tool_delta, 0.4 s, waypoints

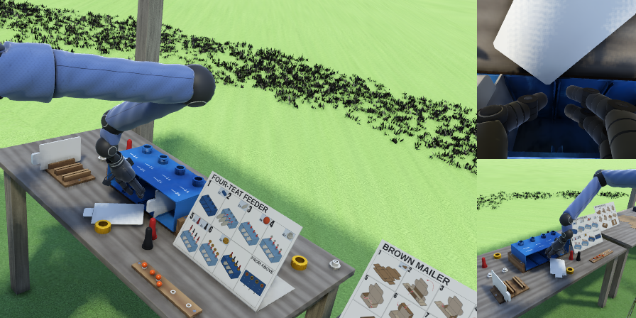R -254 1004 1713, 36 85 39, -72 -2 70, 26, tips 0 -25 176, 15 23 178, -15 23 178. Base. Camera 1093, 6 43 90, 99 -14 0

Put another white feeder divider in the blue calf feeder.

R532519446500500500499t500501500i500500500m500499500
